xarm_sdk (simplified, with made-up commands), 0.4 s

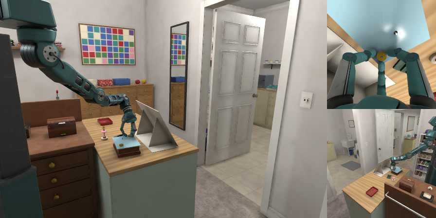R 592 -44 79, 1 0 -100, 29 96 0, 33, tips 0 -25 152, 22 13 152, -21 12 152. Base. Camera -422 -773 545, 88 41 -23, 43 -90 1
arm.set_servo_cartesian([592.0, -43.9, 79.4, 180.0, 0.4, 162.9])
arm.set_gripper_position(189)
arm.move_thumb(0.0, -24.9, 152.2)
arm.move_index(21.7, 12.5, 152.1)
arm.move_middle(-21.1, 12.2, 152.5)
base.move(0.0, 0.0, 0.0)

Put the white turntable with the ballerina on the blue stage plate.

arm.set_servo_cartesian([591.5, -43.4, 100.4, 180.0, 0.4, 163.2])
arm.set_gripper_position(263)
arm.move_thumb(0.0, -33.6, 152.3)
arm.move_index(28.9, 16.4, 152.2)
arm.move_middle(-29.3, 17.1, 152.5)
base.move(-0.1, 0.0, 0.0)
